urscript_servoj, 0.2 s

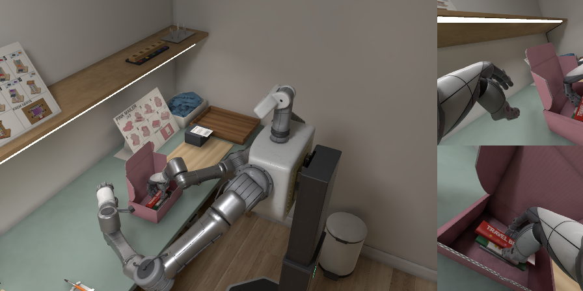R joints 34 13 -54 97 2 -85 62, 616 13 876, 1 0 -100, 100 4 1, 27, tips 15 26 134, 25 70 136, 7 70 135, -11 70 132. L joints 27 57 -43 89 -31 15 105, 684 227 1013, 34 -58 -74, -69 38 -61, 56, tips 13 -15 134, 24 -87 136, 7 -87 135, -12 -88 131. Torso joints 812. Base. Camera -267 1144 2171, 36 -73 -58, -89 -46 2
servoj([0.5920, 0.2183, -0.9364, 1.6909, 0.0317, -1.4900, 1.0820]) # right
rq_move(187) # right
set_thumb([0.015, 0.026, 0.134]) # right
set_index([0.025, 0.070, 0.136]) # right
set_middle([0.007, 0.070, 0.135]) # right
set_ring([-0.011, 0.070, 0.132]) # right
servoj([0.4765, 0.9968, -0.7557, 1.5565, -0.5359, 0.2682, 1.8330]) # left
rq_move(118) # left
set_thumb([0.013, -0.015, 0.134]) # left
set_index([0.024, -0.087, 0.136]) # left
set_middle([0.007, -0.087, 0.135]) # left
set_ring([-0.012, -0.088, 0.131]) # left
set_torso([0.812])
set_base([0.000, 0.000, 0.0000])

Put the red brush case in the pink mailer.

rq_move(190) # right
set_middle([0.007, 0.070, 0.136]) # right
rq_move(117) # left
set_thumb([0.013, -0.014, 0.134]) # left
set_index([0.025, -0.087, 0.136]) # left
set_base([0.000, 0.000, 0.0001])
